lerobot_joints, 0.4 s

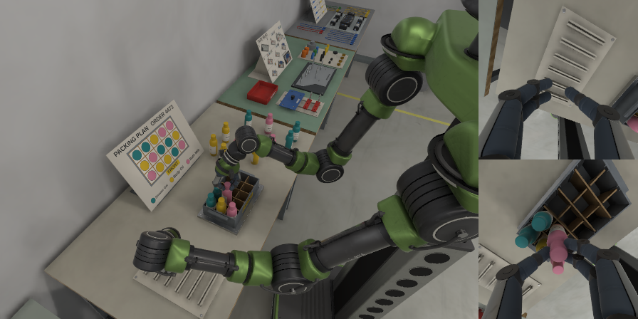R joints -14 9 111 11 -83 162, 538 -91 165, -1 -4 -100, -83 -55 3, 15, tips 0 -18 144, 12 17 145, -12 11 146. L joints 10 31 79 43 -109 98, 639 243 170, 0 -1 -100, 6 -100 1, 19, tips 0 19 145, 12 -17 147, -12 -18 147. Torso joints 694. Base. Camera 411 588 1018, 9 -70 -71, -98 -17 4
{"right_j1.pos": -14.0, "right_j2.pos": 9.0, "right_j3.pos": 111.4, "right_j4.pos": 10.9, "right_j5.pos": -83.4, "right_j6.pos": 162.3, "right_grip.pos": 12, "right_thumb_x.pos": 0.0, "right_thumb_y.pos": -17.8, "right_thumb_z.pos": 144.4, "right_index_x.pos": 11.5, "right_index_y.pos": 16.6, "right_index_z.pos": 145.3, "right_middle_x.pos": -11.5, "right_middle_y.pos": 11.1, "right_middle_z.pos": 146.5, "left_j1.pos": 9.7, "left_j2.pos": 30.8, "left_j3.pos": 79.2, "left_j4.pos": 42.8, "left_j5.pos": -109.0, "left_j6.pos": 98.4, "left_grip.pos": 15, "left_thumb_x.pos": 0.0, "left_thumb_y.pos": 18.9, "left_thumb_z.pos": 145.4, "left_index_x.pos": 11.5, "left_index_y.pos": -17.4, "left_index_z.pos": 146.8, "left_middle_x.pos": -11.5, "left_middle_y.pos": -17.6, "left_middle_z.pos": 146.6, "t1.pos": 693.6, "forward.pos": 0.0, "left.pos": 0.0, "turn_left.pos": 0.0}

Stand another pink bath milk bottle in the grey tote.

{"right_j1.pos": -14.1, "right_j2.pos": 6.5, "right_j3.pos": 106.3, "right_j4.pos": 11.1, "right_j5.pos": -75.8, "right_j6.pos": 160.7, "right_grip.pos": 0, "right_thumb_x.pos": 0.0, "right_thumb_y.pos": -5.6, "right_thumb_z.pos": 139.6, "right_index_x.pos": 11.5, "right_index_y.pos": 8.6, "right_index_z.pos": 142.5, "right_middle_x.pos": -11.5, "right_middle_y.pos": -2.2, "right_middle_z.pos": 140.6, "left_j1.pos": 9.7, "left_j2.pos": 30.8, "left_j3.pos": 79.2, "left_j4.pos": 42.8, "left_j5.pos": -109.0, "left_j6.pos": 98.4, "left_grip.pos": 15, "left_thumb_x.pos": 0.0, "left_thumb_y.pos": 18.7, "left_thumb_z.pos": 145.4, "left_index_x.pos": 11.5, "left_index_y.pos": -17.5, "left_index_z.pos": 146.8, "left_middle_x.pos": -11.5, "left_middle_y.pos": -16.8, "left_middle_z.pos": 146.6, "t1.pos": 693.7, "forward.pos": -0.1, "left.pos": -0.1, "turn_left.pos": 0.0}
